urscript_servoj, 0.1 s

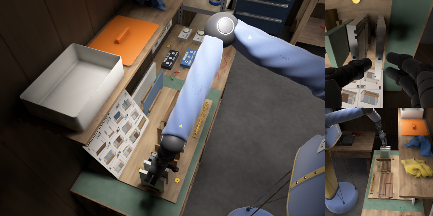R joints 110 -3 -125 101 -53 -3 98, 723 173 218, 26 2 -96, -7 100 0, 25, tips 0 -25 176, 15 23 178, -15 23 178. Torso joints 908. Base. Camera 467 570 1332, 28 -54 -79, -90 -44 -1
servoj([1.9116, -0.0470, -2.1868, 1.7701, -0.9276, -0.0493, 1.7092])
rq_move(213)
set_thumb([0.000, -0.025, 0.176])
set_index([0.015, 0.023, 0.178])
set_middle([-0.015, 0.023, 0.178])
set_torso([0.908])
set_base([0.000, 0.000, 0.0000])

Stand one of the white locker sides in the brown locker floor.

servoj([1.9081, -0.0479, -2.1885, 1.7673, -0.9267, -0.0515, 1.7075])
rq_move(212)
set_base([0.000, 0.000, 0.0003])
